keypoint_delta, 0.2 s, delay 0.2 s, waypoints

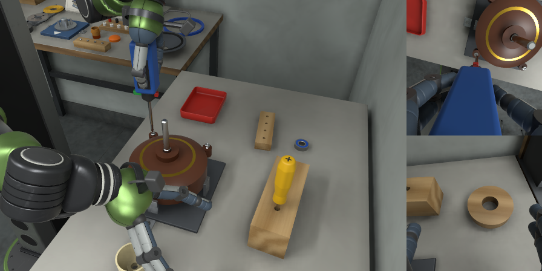R -22 475 300, 72 64 -25, -33 0 -94, 126, tips 0 -75 145, 12 74 147, -12 74 146. L -110 364 598, -10 99 5, -16 3 -99, 35, tips 0 24 143, 12 -27 146, -12 -27 146. Base. Camera 597, 0 66 75, 100 0 0

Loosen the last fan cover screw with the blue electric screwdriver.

R500501500500500499498499499t500501500i500500500m500500500 L498506497505501520500500490t500460477i500537485m500537485 B500500500
